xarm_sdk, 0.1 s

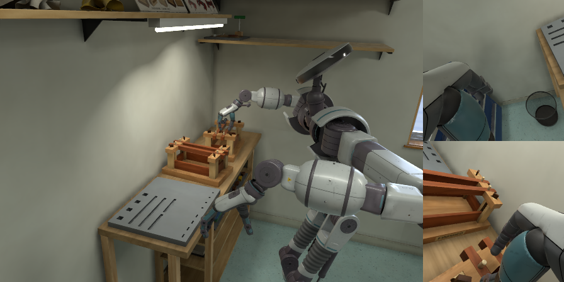R 424 -657 216, 9 2 -100, 97 22 9, 23, tips 22 25 154, 23 84 155, 9 55 91. L 479 496 266, 0 0 -100, -100 0 0, 119, tips 22 14 152, 30 -130 154, 6 -130 154. Base. Camera 562 1358 920, -2 -93 -37, -100 2 2
right.set_servo_cartesian([423.7, -657.4, 216.0, 174.8, 0.1, 102.5])
right.set_gripper_position(168)
right.move_thumb(21.8, 25.5, 153.9)
right.move_index(22.9, 83.8, 155.1)
right.move_middle(8.8, 55.0, 91.2)
left.set_servo_cartesian([479.1, 496.1, 265.8, 180.0, 0.0, -90.0])
left.set_gripper_position(850)
left.move_thumb(21.5, 13.6, 151.9)
left.move_index(29.9, -129.6, 153.6)
left.move_middle(5.8, -130.2, 154.5)
base.move(0.0, 0.0, 0.0)

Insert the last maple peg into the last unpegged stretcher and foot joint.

right.set_servo_cartesian([403.5, -694.7, 241.0, 175.7, 0.0, 101.6])
right.set_gripper_position(232)
right.move_thumb(21.8, 20.3, 153.3)
right.move_index(21.8, 94.8, 154.6)
right.move_middle(8.8, 54.9, 92.1)
left.set_servo_cartesian([478.6, 496.4, 265.6, 179.9, 0.0, -90.0])
